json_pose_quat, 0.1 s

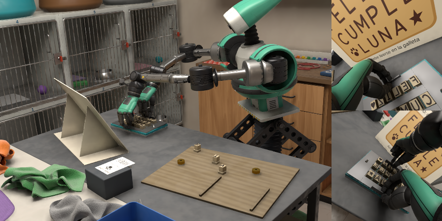R 529 -123 45, 1 2 -100, 80 60 2, 1, tips 16 38 124, 24 56 124, 6 53 122, -10 43 56, -22 42 51. L 635 -39 38, -12 -9 -99, -79 -59 15, 2, tips 16 -40 123, 24 -57 125, 6 -57 124, -10 -43 56, -22 -41 51. Base. Camera 769 1680 667, -17 -93 -32, -98 20 -6
{"right": {"position": [0.529, -0.123, 0.045], "rotation": [0.000, 0.446, 0.895, 0.010], "gripper": 0.001, "thumb": [0.016, 0.038, 0.124], "index": [0.024, 0.056, 0.124], "middle": [0.006, 0.053, 0.122], "ring": [-0.010, 0.043, 0.056], "little": [-0.022, 0.042, 0.051]}, "left": {"position": [0.635, -0.039, 0.038], "rotation": [0.067, 0.892, -0.446, -0.033], "gripper": 0.002, "thumb": [0.016, -0.040, 0.123], "index": [0.024, -0.057, 0.125], "middle": [0.006, -0.057, 0.124], "ring": [-0.010, -0.043, 0.056], "little": [-0.022, -0.041, 0.051]}, "base": [0.000, 0.000, 0.000]}

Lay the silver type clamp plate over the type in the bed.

{"right": {"position": [0.528, -0.124, 0.038], "rotation": [-0.005, 0.446, 0.895, 0.004], "gripper": 0.006, "thumb": [0.016, 0.037, 0.123], "index": [0.023, 0.058, 0.124], "middle": [0.006, 0.058, 0.123], "ring": [-0.011, 0.043, 0.055]}, "left": {"position": [0.636, -0.040, 0.037], "gripper": 0.004, "thumb": [0.016, -0.039, 0.123], "index": [0.024, -0.058, 0.125], "middle": [0.006, -0.058, 0.124], "ring": [-0.010, -0.042, 0.056], "little": [-0.021, -0.041, 0.051]}}
